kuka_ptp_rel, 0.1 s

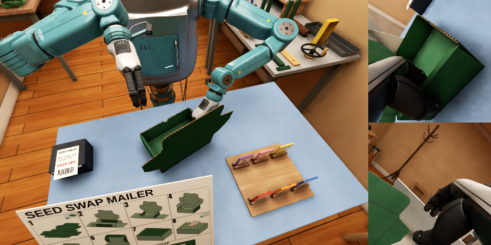R joints 100 28 -70 125 39 -98 76, 520 -54 336, 42 6 -91, 90 13 42, 40, tips 15 19 124, 21 74 125, 4 75 125. L joints 81 56 -98 124 44 -44 17, 451 150 44, 22 11 -97, -46 89 0, 11, tips 15 -35 123, 21 -60 125, 4 -62 125. Torso joints 257. Base. Camera 844 7 667, -56 9 -82, 16 99 0

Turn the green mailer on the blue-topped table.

R: GRIP(39.7)
L: GRIP(0.0)
L: SET_thumb({thumb_x 1.6, thumb_y -12.5, thumb_z -6.5})
L: SET_index({index_x 0.0, index_y 8.4, index_z -4.3})
L: SET_middle({middle_x 0.0, middle_y 4.8, middle_z -2.3})
